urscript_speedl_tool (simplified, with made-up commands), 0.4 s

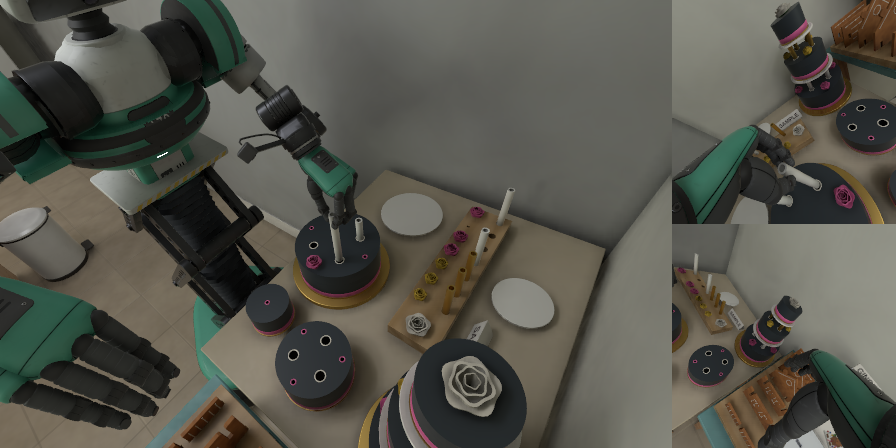R -252 303 128, 0 100 -1, 97 -1 -24, 96, tips 15 -12 123, 21 106 124, 4 106 125, -13 107 122, -28 104 102. L -54 451 454, -1 100 -4, -79 1 61, 8, tips 15 -33 124, 24 -56 125, 7 -55 125, -10 -43 56, -22 -42 51. Base. Camera 678, -8 71 70, 99 11 0

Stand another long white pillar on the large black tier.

right: speedl(in_tool([0.000, 0.000, 0.000, 0.00, 0.00, 0.00]), a=5)
right: rq_move(0)
right: set_thumb([0.000, 0.000, 0.000])
right: set_index([0.000, 0.000, 0.000])
right: set_middle([0.000, 0.000, 0.000])
right: set_ring([0.000, 0.000, 0.000])
right: set_little([0.000, 0.000, 0.000])
left: speedl(in_tool([-0.001, 0.000, 0.021, 0.00, 0.00, 0.00]), a=5)
left: rq_move(255)
left: set_thumb([0.000, 0.000, 0.000])
left: set_index([0.000, 0.000, 0.000])
left: set_middle([-0.002, -0.002, 0.001])
left: set_ring([0.000, 0.000, 0.000])
left: set_little([0.000, 0.000, 0.000])
set_base([0.000, 0.000, 0.000])
